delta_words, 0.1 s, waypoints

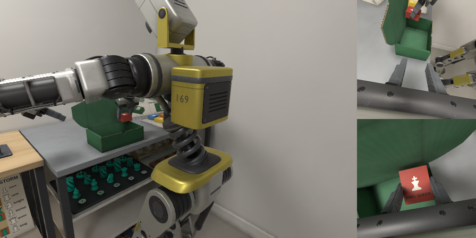R -275 298 1031, -27 91 32, 76 -1 65, 53. L -463 234 773, 56 57 60, 73 0 -68, 40. Base. Camera 1217, 1 29 96, 100 -3 0

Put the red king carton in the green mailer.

R left 19 near 19 ccw 6 tipleft 1 close 9 L right 0 tipaway 0 B500500500
